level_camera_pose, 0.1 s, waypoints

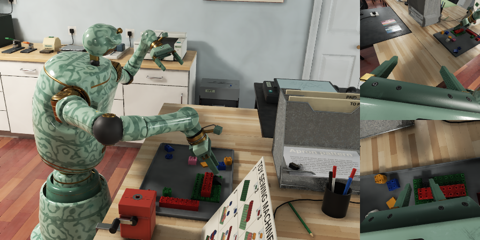R 141 657 1120, 52 85 -4, -9 0 -100, 46. L -29 457 1785, 61 56 -57, -73 11 -67, 110. Base. Camera 720, 1 39 92, 100 -2 0
R535664530552585496491500400046 L493614696561556443427511433110 B500500500

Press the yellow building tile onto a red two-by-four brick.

R533664539551586504507500400046
